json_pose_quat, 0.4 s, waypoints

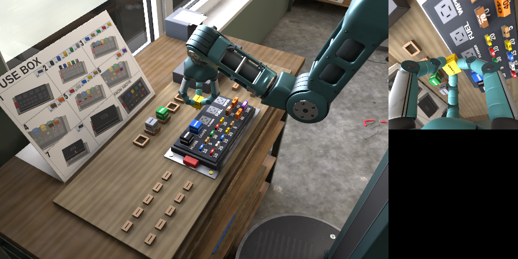R 452 -89 101, 5 -1 -100, -34 94 -3, 24, tips 0 -23 151, 14 8 150, -19 11 151. Base. Camera 192 638 756, 25 -66 -71, -94 -35 -1
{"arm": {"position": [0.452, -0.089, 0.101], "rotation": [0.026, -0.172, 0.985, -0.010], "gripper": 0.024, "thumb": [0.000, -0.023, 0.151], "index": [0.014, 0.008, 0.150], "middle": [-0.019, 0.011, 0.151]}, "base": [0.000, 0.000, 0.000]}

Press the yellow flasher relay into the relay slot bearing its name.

{"arm": {"position": [0.423, -0.065, 0.089], "rotation": [0.030, -0.172, 0.985, -0.009], "gripper": 0.009, "thumb": [0.000, -0.004, 0.142], "index": [-0.005, -0.003, 0.138], "middle": [0.004, -0.003, 0.137]}}
